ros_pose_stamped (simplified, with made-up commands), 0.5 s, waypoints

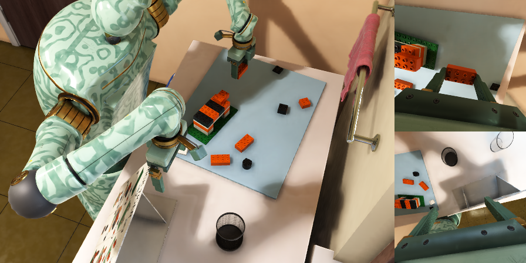R 442 -266 1052, 0 0 -100, 0 -100 0, 110. L 426 321 802, 0 0 -100, 22 98 0, 63. Base. Camera 701 -678 1868, -24 53 -82, 92 38 -2
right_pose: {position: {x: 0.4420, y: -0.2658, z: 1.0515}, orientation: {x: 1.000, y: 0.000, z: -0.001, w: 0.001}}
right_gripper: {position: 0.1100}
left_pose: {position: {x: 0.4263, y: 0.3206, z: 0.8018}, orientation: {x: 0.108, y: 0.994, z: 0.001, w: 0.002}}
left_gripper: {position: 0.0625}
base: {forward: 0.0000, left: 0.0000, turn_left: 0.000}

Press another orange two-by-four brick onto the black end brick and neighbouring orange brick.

right_pose: {position: {x: 0.4421, y: -0.2659, z: 1.0515}, orientation: {x: 1.000, y: 0.000, z: 0.000, w: 0.000}}
left_pose: {position: {x: 0.3728, y: 0.1360, z: 0.8206}, orientation: {x: 0.138, y: 0.990, z: -0.001, w: -0.003}}
left_gripper: {position: 0.0526}
base: {forward: 0.0001, left: 0.0000, turn_left: 0.000}
